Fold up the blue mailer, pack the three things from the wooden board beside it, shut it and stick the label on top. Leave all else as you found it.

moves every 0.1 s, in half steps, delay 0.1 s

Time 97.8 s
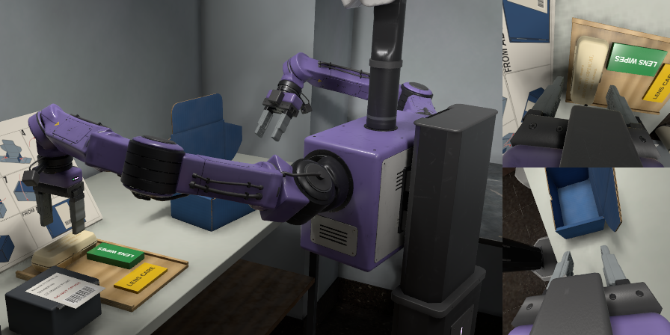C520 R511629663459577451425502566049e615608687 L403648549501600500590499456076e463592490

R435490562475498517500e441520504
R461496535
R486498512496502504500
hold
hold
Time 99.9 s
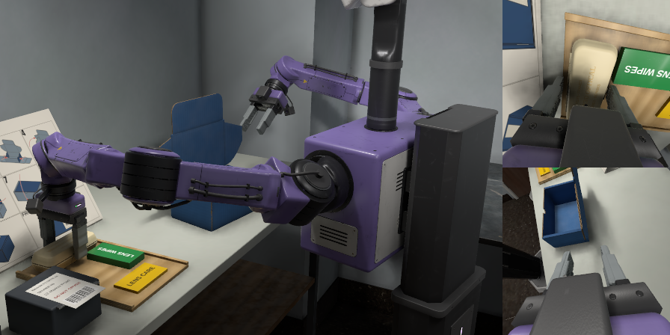C520 R500627674454564439421502561049e604611688 L404662549500600500590500456076e462596490

L500500500499500501460
L500500500500500500490
L500476500500500500490e501502496
L500432500500500500490
L507392504
L520372511500502500500
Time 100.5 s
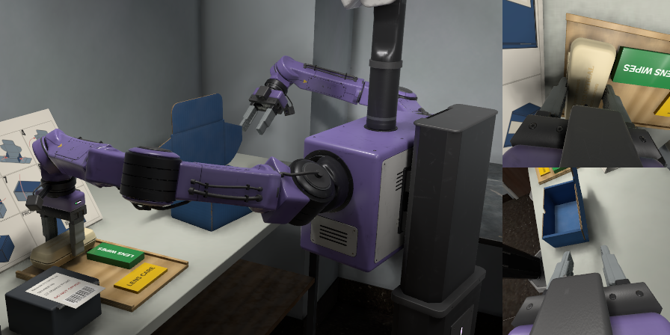C520 R500627674454564439421502561049e604611688 L403659549500600500590500456061e462596490

L546388525500504500500
L579424542500506500500
L604462556499506499500
L621486564499506499500e511488488
L626496568500506497500
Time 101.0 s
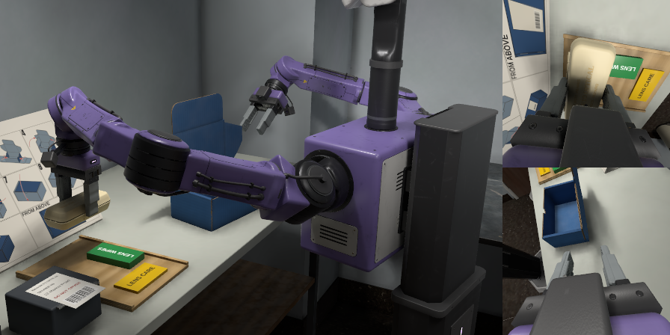C520 R500627674454564439421502561049e604611688 L414639555499600500589501454061e465589488

L627498570501506499500
L626500571501508499500
L626502574501508499500
L622502581500508497500e498462542
L615502588500508497500e495458559
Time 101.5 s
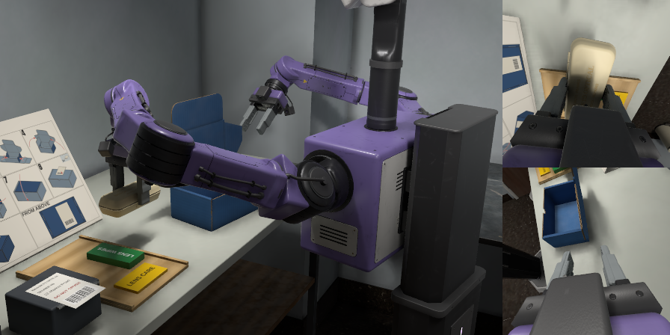C520 R500627674454564439421502561049e604611688 L439639569499600500586501450061e467585490

L606502597500508497500e493456577
L599504604501508499500e495454592
L593502611501508499500e499454605
L588502616501508499500e503460615
L584502620501508499500e508466621
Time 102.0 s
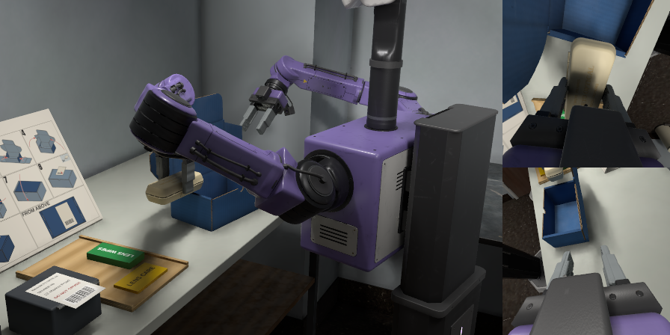C520 R500627674454564439421502561049e604610688 L458639586499600499584500446061e466575505

L583502622501508499500e514474624
L583504622501510499500e519480624
L583504622501510499500e526488625
L570502601e526494603
L545502566503504500500
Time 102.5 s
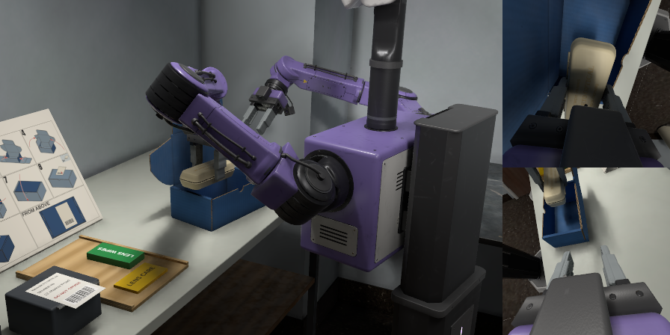C520 R500627674454564439421502561049e604611688 L477639613500600499580500440061e469569531

hold
hold
hold
hold
L501528501
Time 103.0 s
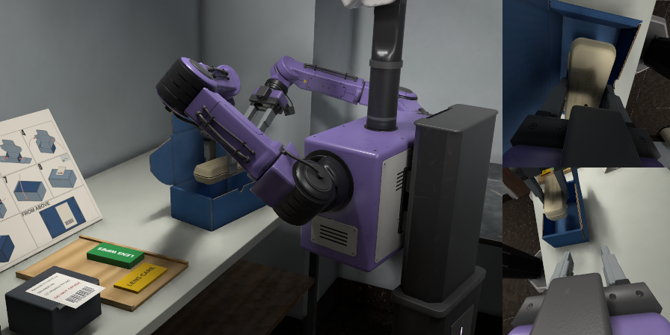C520 R500627674454564439421502561049e604611688 L482640621500600500579500439061e472569539

L501558501
L501584499
L499590499e481534517
L500590500e481536517
L500584500e482536519
